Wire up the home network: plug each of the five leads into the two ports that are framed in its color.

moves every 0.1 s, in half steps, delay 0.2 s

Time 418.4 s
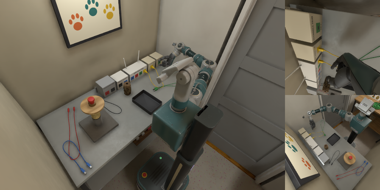C548 R546712538404517476516599503014t515526624i515567626m506543574r490540566l479539559e620674471

Rt500499500i500502500m500501501
Rt499491502i500512502m499501512
Rt499478502i502524502m498511532
Rt500468500i506531499m497537547
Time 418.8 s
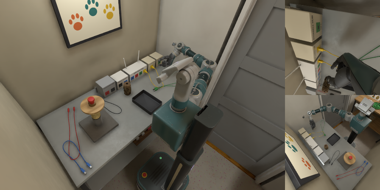C548 R546712538404517476516599503014t515526624i515567626m506543574r490540566l479539559e620674471

Rt501470497i506526497m500557538
Ri507516497m502546520
Rm503530502
Rm501513498
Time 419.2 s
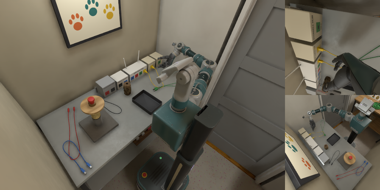C548 R546712538404517476516599503076t515496625i520599626m504576623r490540566l479539559e620674471

Rm500507499
R491496486503496494500t500504501i500495501m500495500
R473490470509486484500m500494500
R458486457515480478500t500506501i500497500
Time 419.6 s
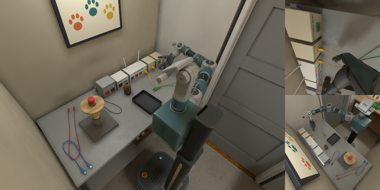C548 R546712538404517476516599503096t515488623i524604625m506606625r490540566l479539559e620674471

R451486453517478475500t500506501i500504499m500500501
R451486453519478476500t500513502i500502500m500497501r500500498l500500499
R448484453519478476500t499500500i500503498m500499500r500499500l500500501
R447486452520480478500t500505501i500501500m500496500r500500499l500499500
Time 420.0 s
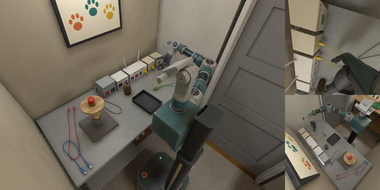C548 R539711531412532466529595514089t516494624i523596627m506600625r490540566l479539559e618673472

R444486452522480479500t500494499i500501499m500501500r500500501l500500501
R440484450522480479500i500500499e467480516
R431482451523480478500i500501499
R424482450524482479500
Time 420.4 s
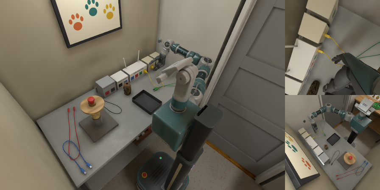C548 R528709521424551459540585533085t515499625i523600626m506598626r490540565l479539559e614670475

R417484449524482479500i501506498
R417482449524482479500m500500499
R423484448526484480500
R431490448525484482500e433470512
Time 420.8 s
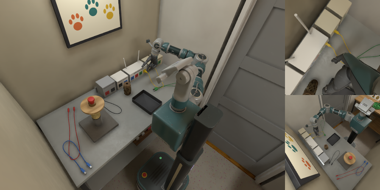C548 R512706511440569460547571553089t515495625i523597627m506599626r490540566l478539560e602665479

R438492449525482482500
R445494450527482482500
R451498450527482482500
R457500453528484485500
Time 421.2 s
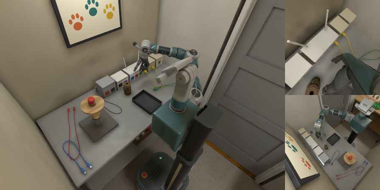C548 R497704501456584468548553570089t515495625i524597627m506599625r490540566l478539560e587659482

R460500452528482485500
R462504449528482485500
R462510449528482487500
R464518451529482489500
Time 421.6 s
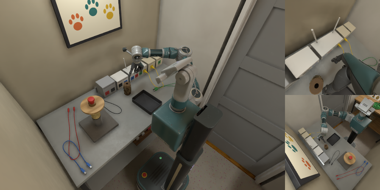C548 R489704493468593479544534583089t515495625i524597627m506599625r490540566l478539560e574655482

R465528452529482489500
R471538460522486490500
R480546474514492494500e462508495
R491538486507496498500
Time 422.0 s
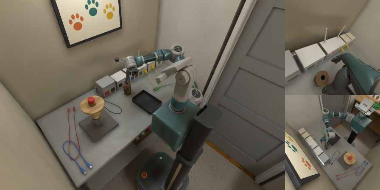C548 R480708483481598498533508594089t515495625i524597627m506599625r490540566l478539560e560652480

R498518493
hold
hold
hold
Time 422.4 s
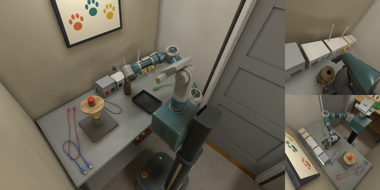C548 R478716480483599504529501596089t515495625i524597627m506599625r490540566l478539560e555654480

R497514503
R495528509
R495532506
R497528500
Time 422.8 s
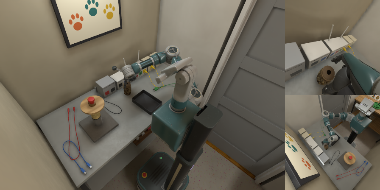C548 R478717480483598504529501596089t515495625i524597627m506599625r490540566l478539560e555654480

R501528496
R501524496
R500514497
hold
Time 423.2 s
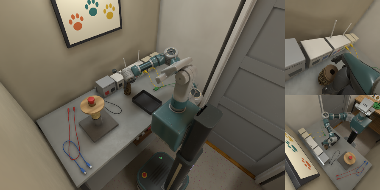C548 R477724481484599504529501596089t515495625i524597627m506599625r490540566l478539560e554658480

hold
Rt500502500m500496501
Rt500505500i500502499m500494501
Ri500502499m500495500
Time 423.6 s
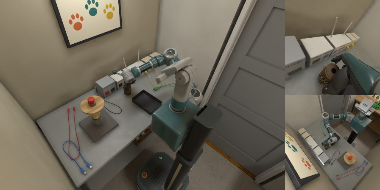C548 R477726481483599504529501596089t515495625i524597627m506599625r490540566l478539560e553659480

Rt500504500m500496500
Rt500504500i500504498m500496500
Rt500504500i500504498m500495500
Rt500504500i500509498m500495500
Rt500504500m500495500
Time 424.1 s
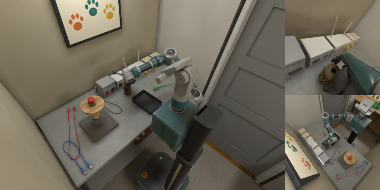C548 R477726481483599504529501596078t515501625i523595627m506592626r490540566l478539560e553659480

Rt500504500m500495500
Rt500504500m500495500
Rt500504500m500495500
Rm500495500
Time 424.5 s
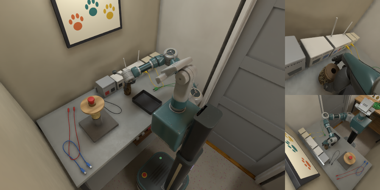C548 R477726481483599504529501596074t515505625i523601626m506587626r490540566l478539560e553659480

Rt500503500m500495500
Rt500503500m500495500
Rt500503500m500495500
Rt500499500m500499500
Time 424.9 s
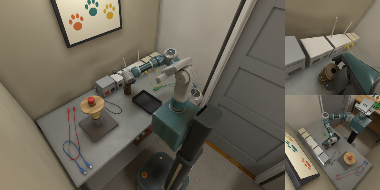C548 R477725481483599504529501596067t515509625i523602626m506580626r490540566l478539560e553659480

Rt500505500i500499501m500497499r500500499l500500499
Rt500512499i500496501m500495498r500500497l501500497
Rt500515499i500494502m500494498
Rm500493498r500500497
Rt500513499i500496501m500490498r500500497l501500497
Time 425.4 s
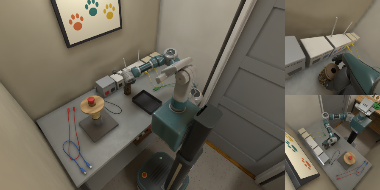C548 R477726481483599504529501596063t516511625i523599626m506578625r490540564l479539558e553659480

Rt500511499m500489498
Rr500500497
Rt499513499i500500499m500488498r500501497l500500498
Rt499514498m500488497l500500498
Rt499515498i500500499r500501497l500500498
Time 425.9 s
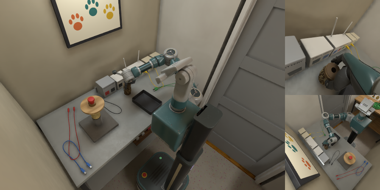C548 R477726481483599504529501596058t516513625i523593628m506579625r490540561l479539555e553659480

Rl500501498
hold
Ri500503499m500487497r499501499
hold
R501496499r500502499l500501499
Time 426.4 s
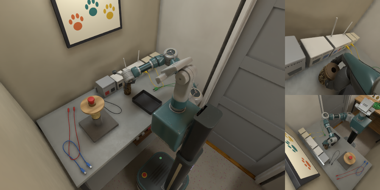C548 R477725481483599504529501596055t516513625i523588629m506579626r490541557l479540552e553659480

R509476502
R519454509
R536446522
R554454536
R566468541
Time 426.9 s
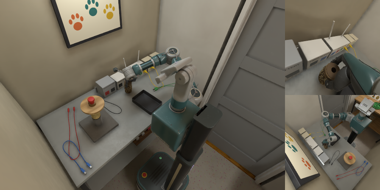C548 R480720483483598504529501596055t516513625i522588629m506579626r490543556l478541551e556657481

R569478543
R570486545501500499500
R570492545
R570496545e583510495
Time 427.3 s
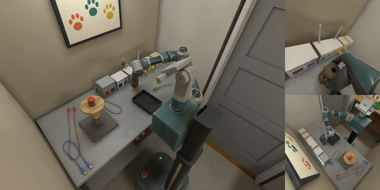C548 R494713492483599504529501596055t516513625i522588629m506579626r490543556l478541551e572655482

R570496545e582510490
R572498546e580512486
R570498545
R570500545
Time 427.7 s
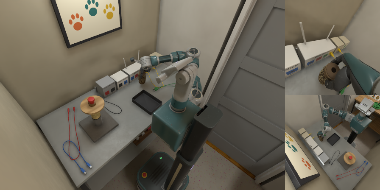C548 R509713502484599504529501596055t516513625i522588629m506579626r490543556l478541551e590657481

R570500545
R571504543
R571506543
R569508546
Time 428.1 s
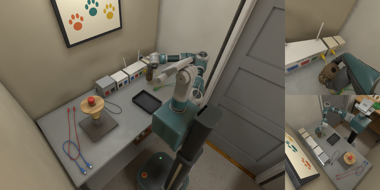C548 R523713511484599504528501596055t516513625i522588629m506579626r490543556l478541551e606661477

R565508551
R559504557
R555500561501500501500
R554496563
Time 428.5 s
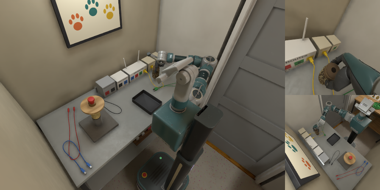C548 R539716523484599504528501596055t516513625i522588629m506579626r490543556l478541551e618666472

R554494563
R553492564
R553494564
R553498564t498515498i501504499
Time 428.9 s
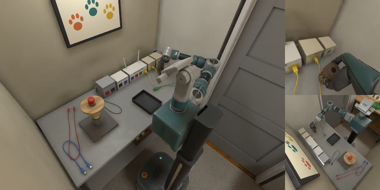C548 R550716536483599504528501596055t516513625i522588629m506579626r490543556l478541551e623669469

R551504563e499496499
R548512560e493492505
R542520555
R530532538
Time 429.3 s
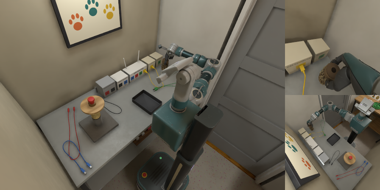C548 R563716552484599504528501596055t515513625i523588629m506579626r490543556l478541551e624670468

R518538522
R507524507
R501506499
hold
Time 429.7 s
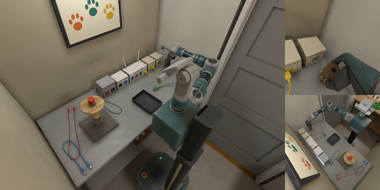C548 R569724559484599504528501596055t514513625i523588629m506579626r490543556l478541551e623669469

hold
Rt501515498
R500498497
R500500497
R500502497
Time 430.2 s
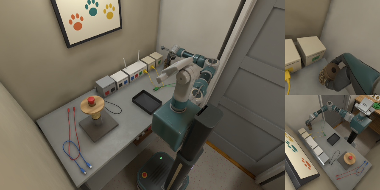C548 R569724559484599504528500596055t514513625i523588629m506579626r490543556l478541551e623670469

R500504497
R500504497
R500504497
R500504497
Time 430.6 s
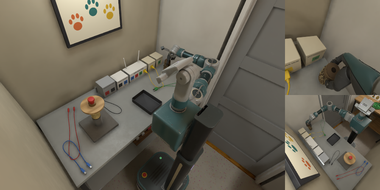C548 R569725559484599504528500596055t515513625i523588629m506579626r490543556l478541551e623670469

R501504496
R501506496
R500496497
hold
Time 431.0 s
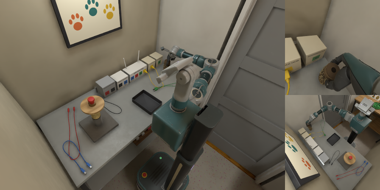C548 R568726560484599505528500596055t516513625i523588629m506579626r490543556l478541551e623670469

hold
hold
hold
hold
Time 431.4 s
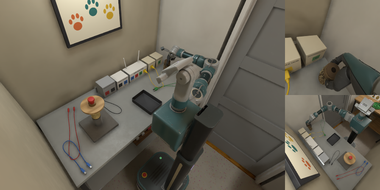C548 R568726560484599504528500596055t516513625i523588629m506579626r490543556l478541551e622670469

R501498496t499508499i500502499m500493498
Rt500501500i500501500m500499500
Rt500499500m500501500
Rt500499500i500503500m500502500
Rt500498500m500502500
Rt500498500m500502500
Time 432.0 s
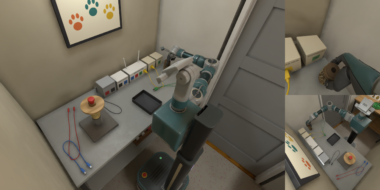C548 R569726559484599505528500596057t516512625i523588629m506580626r490543556l478541551e623670469

Rt500488500i500507499m500511500r500498502l500499502
Rt499483500i501512498m500519500r500498506l500498505
Rt499486500i501514497r500500505
Ri501511497m500509499r500499503
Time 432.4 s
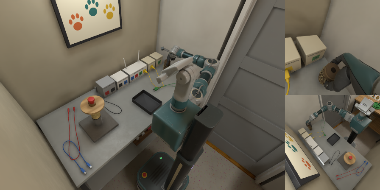C548 R569726559484599505528500596061t516510625i523588629m506582626r490543556l478541551e623670469

Rr500500502l501500502
Ri500503499
Ri500502499r500500502l501500502
Rr500500502l500500502
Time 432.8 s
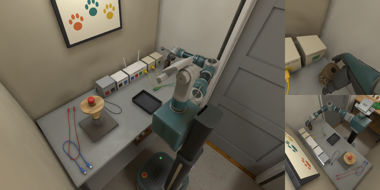C548 R569726559484599505528500596093t515494625i524604625m506600625r490541561l478539556e623670469

hold
R500486497r500500502l500500502
R500460497i500503499
R500440497i500502499
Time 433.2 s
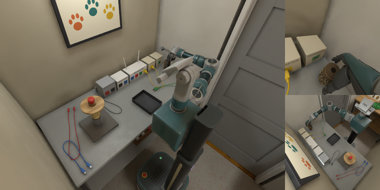C548 R569726559484599504528500596093t515494625i524602626m506600625r490541564l479539558e623670469

R500434494i500501500r500499501
R500446494i500499500
R500470497i500499500
hold
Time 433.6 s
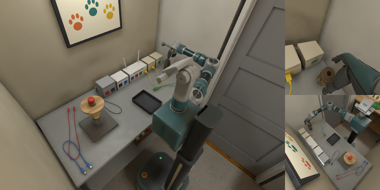C548 R569714559484599505529500596092t515494625i524601626m506600625r491540566l479539560e623669469

hold
hold
R497478494t500504500i500497500m500495500
R493456493499500501500t500509500i500491500m500489500
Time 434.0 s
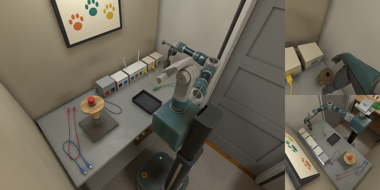C548 R569712560484599504529500596092t515494625i523600626m506600625r491540566l479539560e623668469

R473446489496500502500t500510499i500490499m500488500
R453454484492500503500t500509499i500491499m500488500
R434480480489500503500t500510499i500490499m500488500
R432502479487500502500t500512500i500488500m500488500
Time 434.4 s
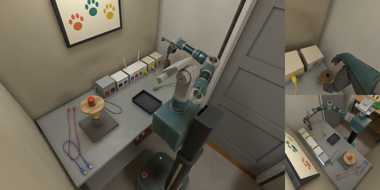C548 R565704558483598502529503596072t515503625i523590626m506589625r491540566l479539560e621667470

R457510485t500512500i500487500m500488500
Rt500511500i500488500m500488500
Rt500510500i500489500m500495500
Rt500509500i500496500m500495500
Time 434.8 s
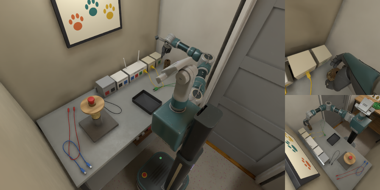C548 R553704555482598496529510595044t515516624i523576625m506574625r491540566l479539560e614663474

Rt500502500i500496500m500497500
Rt500503500
Rt500501500
Rt501507499i500497500m500497499r500501498l500500499
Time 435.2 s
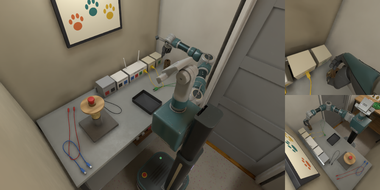C548 R554704555481598496529510595029t515524624i523568625m506568625r491540566l479539560e614663474

Rt500501500i501500500m500499500r499500500l501500500 B496499500
Rt500506499i500497499m500497499r500500499l500500499 B485496500
Rt499498500i500501500m500501500r500500501l500500501 B470492499
B456488499
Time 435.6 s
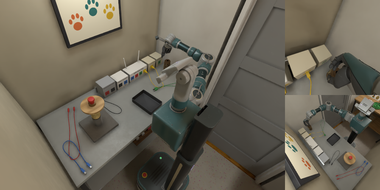C548 R554704555482598496529510595023t515528624i524566625m506566625r490540565l479539559e614663474

Rt500497501m500502501 B446485498
B442484499
B444485499
B450487499
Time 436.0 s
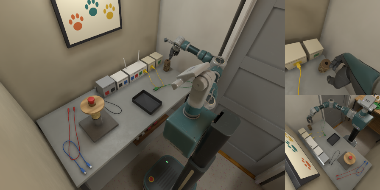C548 R573704544481598496529509595025t515527624i524566625m506567625r490540566l479539560e630664464

B460489499
B473493500
B488497500
hold
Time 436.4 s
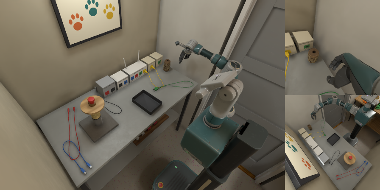C548 R591704533481598496529509595025t515527624i524567625m506567625r490540566l479539560e649663453

hold
hold
hold
hold
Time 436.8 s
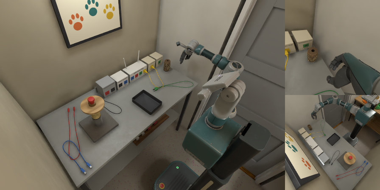C548 R591704533482598496529509595025t515527624i524567625m506567625r490540566l479539560e651663451

hold
hold
hold
R500498497
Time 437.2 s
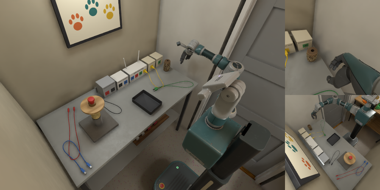C548 R592704533481598496529509595025t515527624i524567625m506567625r490540566l479539560e652663451

Rt500497500i500504501m500498499
Rt499487502i498515503m499487489
Rt500477502i496528502m499480472
Rt500467499i494529499m500480457
Rt501474497i495523495m501489465
